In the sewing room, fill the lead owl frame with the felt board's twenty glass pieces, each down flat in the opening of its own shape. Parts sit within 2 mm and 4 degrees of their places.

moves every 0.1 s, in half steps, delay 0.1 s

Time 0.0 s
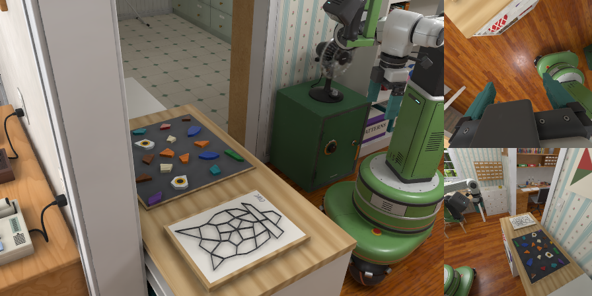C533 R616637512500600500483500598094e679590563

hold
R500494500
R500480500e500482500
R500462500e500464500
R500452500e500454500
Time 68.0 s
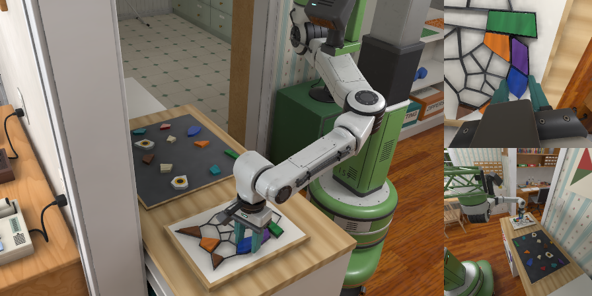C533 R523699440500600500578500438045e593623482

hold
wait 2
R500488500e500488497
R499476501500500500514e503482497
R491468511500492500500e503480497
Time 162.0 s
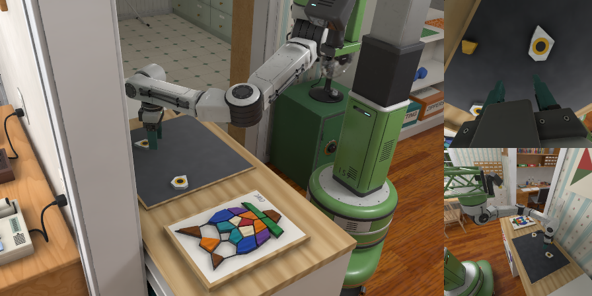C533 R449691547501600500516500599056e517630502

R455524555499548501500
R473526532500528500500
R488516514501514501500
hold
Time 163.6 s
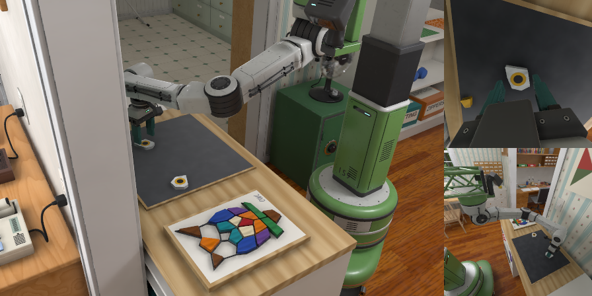C533 R438697560500600500553500585056e506630513

R501526501
R500518500
hold
hold
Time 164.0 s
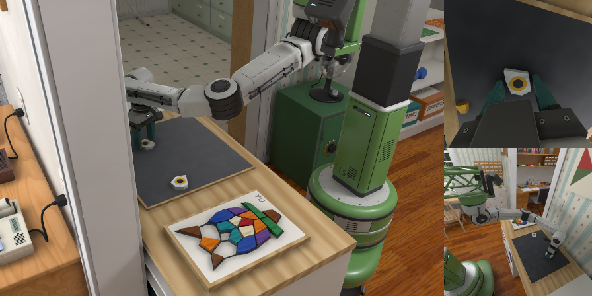C533 R438702560500600500553500585056e506633514

hold
R501500501500498500484
hold
hold
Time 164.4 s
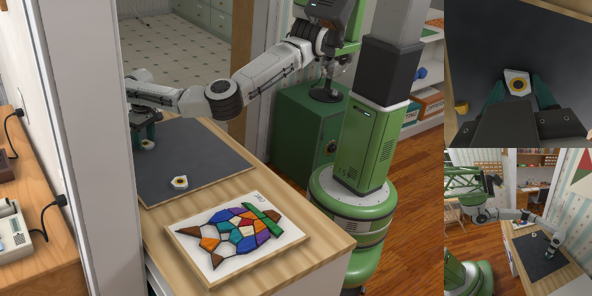C533 R438702560500600500552500585056e506633514

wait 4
R500498500500500500494
hold
hold
R500486500
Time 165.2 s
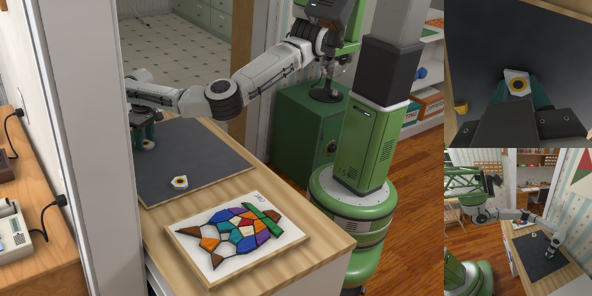C533 R438702560500600500552500585045e506633514

R501470499
R506458489500494500500e506476483
R514454475500484500500e513472473
R529462447500468500500
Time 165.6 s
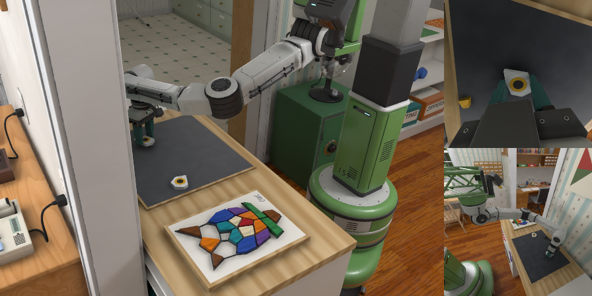C533 R439697560500600500551500586045e506631512

R543474424500454500500
R554486403500440497500
R559494395500432497500e581506437
R564500388500430500500e590508440
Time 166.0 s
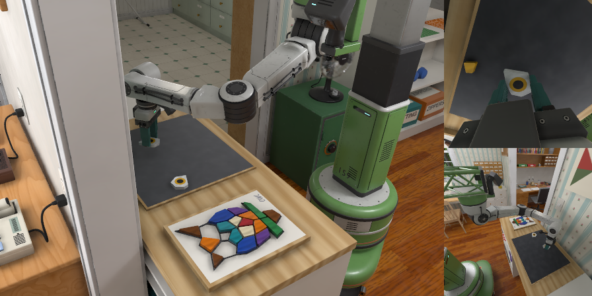C533 R449691542500600500515500599045e522630498

R564500388500430500500e593506446
R564500388500430500500e593508455
R564500388499430499500e590508463
R562498386499430499500e588508470
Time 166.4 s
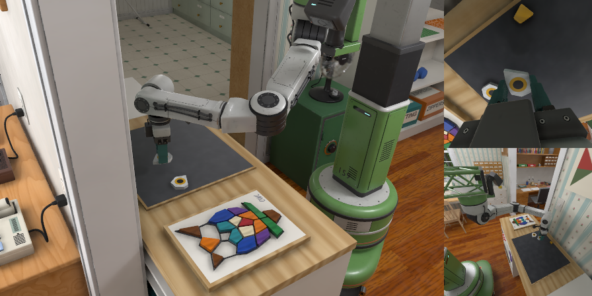C533 R460691521499600500469500595045e537631490

R562498386500430500500e585506476
R562498386500430500500e584504480
R564500388500430500500e575504485
R564500388500430500500e568502490
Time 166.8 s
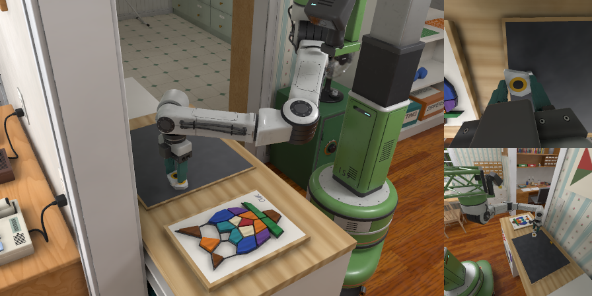C533 R475691493500600500422500562045e560633483

R564500388500430500500e562500492
R562498386500430500500
R562500389500430500500
R556506400499436499500
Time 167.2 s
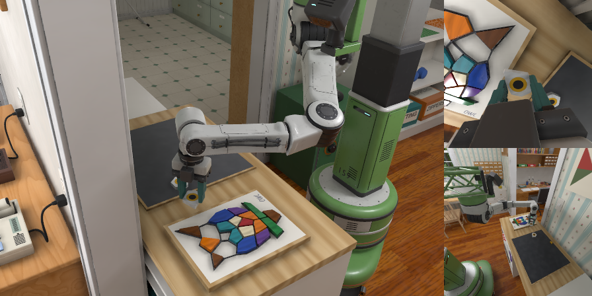C533 R489691469500600500401500515045e572633482

R549512413499446499500e524496499
R535518438499462499500
R522520462499478501500
R509514483499490501500
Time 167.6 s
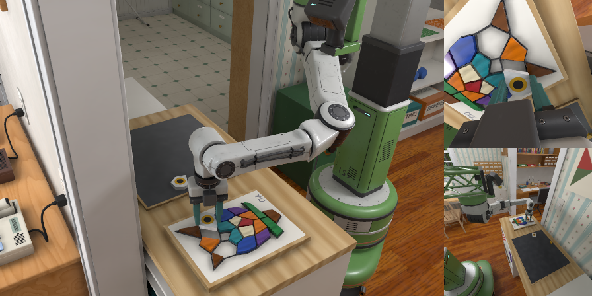C533 R498694453500600500402500479045e575634483

hold
hold
hold
hold
R499506501
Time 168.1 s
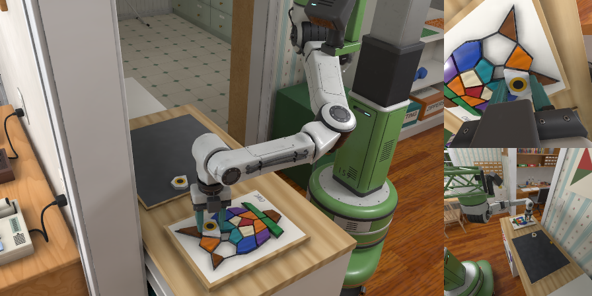C533 R499695452500600500403500477045e576634483

R499514501
R499514501
R500510500500500500510
R500504500500500500506
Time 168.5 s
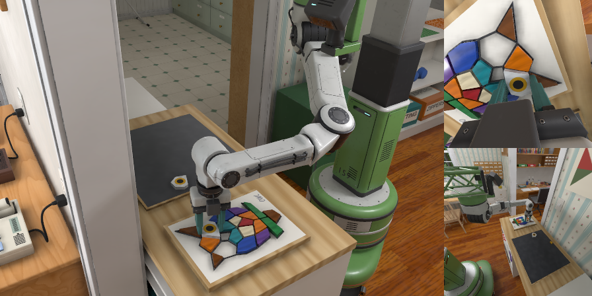C533 R499698452500600500403500477045e575636483

hold
hold
hold
hold
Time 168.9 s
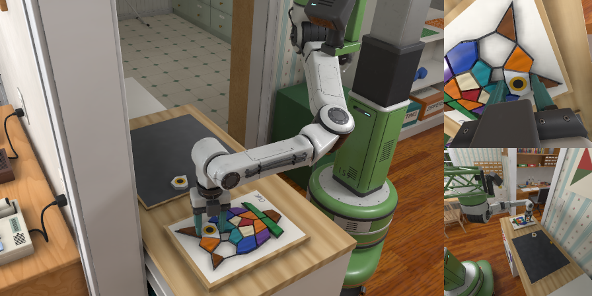C533 R499698452500600500403500477051e575636483

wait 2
R500488500
R500476503500500500483
R491470511500498500500
R480474522500496500500
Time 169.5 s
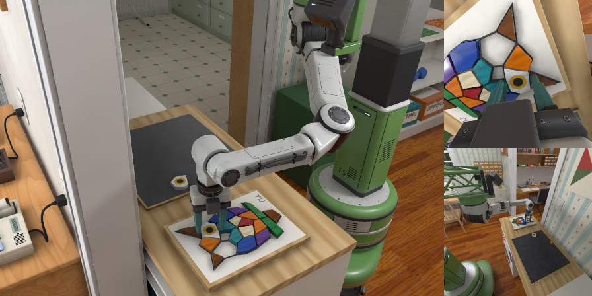C533 R499696452500600500403500477051e575635483

R457480545500494500500
R437484564500490500500e455496499
R421492582501488499500e439498503
R411496592500488500500e426502508
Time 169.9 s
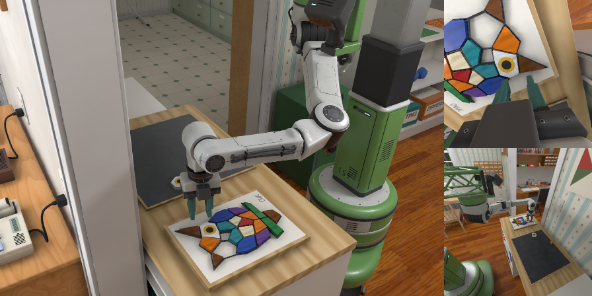C533 R490691461500600500404500472034e570634483

R405500598500486500500e419508514
R405500598500486500500e413508520
R407500596500486500500e412506524
R407500596500486500500e409502530
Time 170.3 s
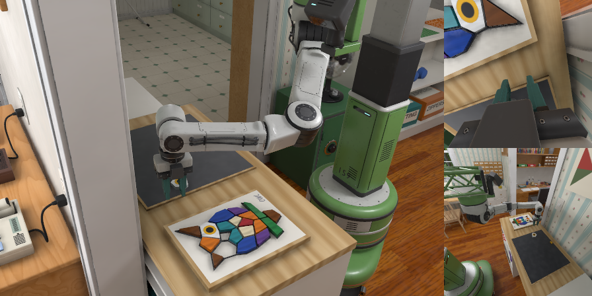C533 R471691480500600500407500463034e553635485

R407498596500486500500e405500537
R407498596501486501500e405496543
R407500596500486503500e406496550
R408502595499486501500e407494557
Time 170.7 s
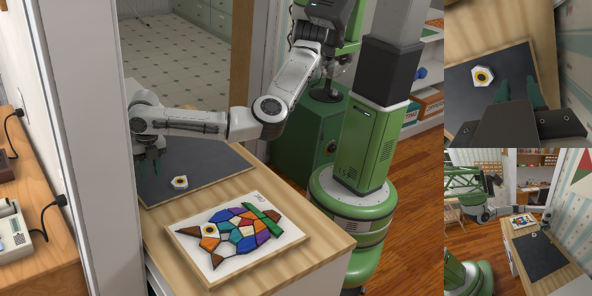C533 R448691504500600500412501452034e528634496

R417510587500488500500e414498561
R430516574500490500500e426496558
R448522553500492503500
R468524534500496503500
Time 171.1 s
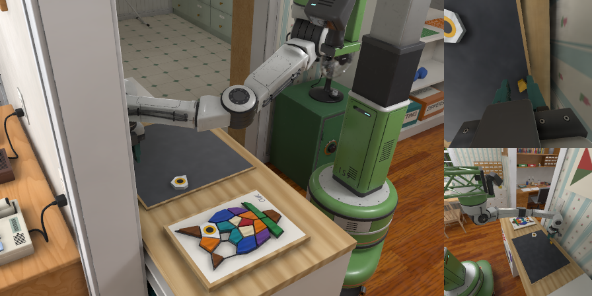C533 R432694521501600500417501444034e512634508

R487518513
R496506504
hold
hold
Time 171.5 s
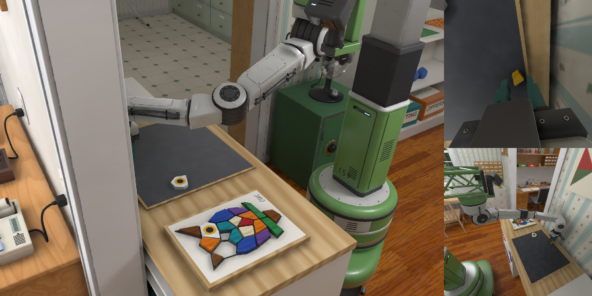C533 R429697524500600500418500443034e510635510

R501514499
R500526500
R500526500
R501516501
